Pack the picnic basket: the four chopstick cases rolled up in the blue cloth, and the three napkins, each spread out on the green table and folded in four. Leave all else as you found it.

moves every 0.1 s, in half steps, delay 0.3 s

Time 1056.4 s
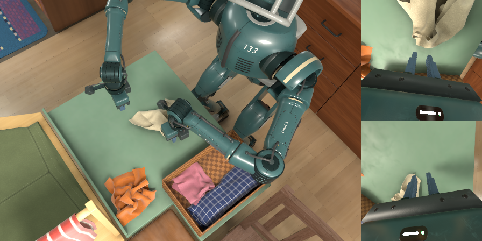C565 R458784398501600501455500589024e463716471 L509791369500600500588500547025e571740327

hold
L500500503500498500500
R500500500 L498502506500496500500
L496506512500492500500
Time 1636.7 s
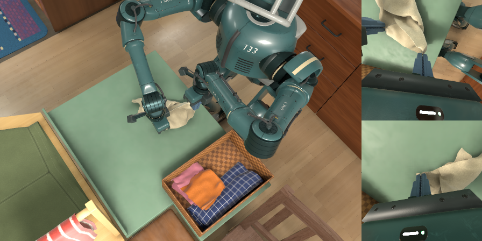C565 R492800384507600505451499587002e468727451 L525786397490599492580513559002e563711337

R482456501500514503500 L493480485501508496500
R479460505499520504500 L492478484502510497500
R476464509498524506500 L490478483502510497500
R473466513496528505500 L487476483501510496500
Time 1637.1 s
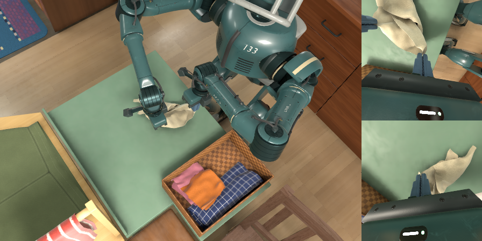C565 R489791384505600505456498590002e468722453 L524783394492600494583510555002e566711335

R472466514498530503500 L487476483501510496500
R474466515499532504500 L486476485502510497500
R475468514499532504500 L485474484502510497500
R474468515499530502500 L482474484502510497500
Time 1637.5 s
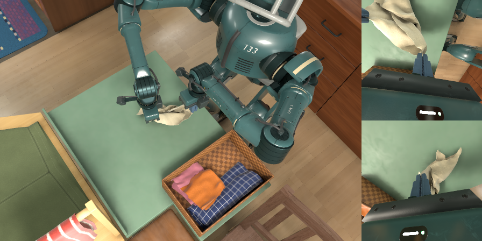C565 R484783386502600502474499597002e467717457 L522777390495600496587506549002e569711334

R474466518499526502500 L481474486501510498500
R474464518499526502500 L479474487501510498500
R477466518500524500500 L477474488500508497500
R474468518503524500500 L474474488500508497500e493488510
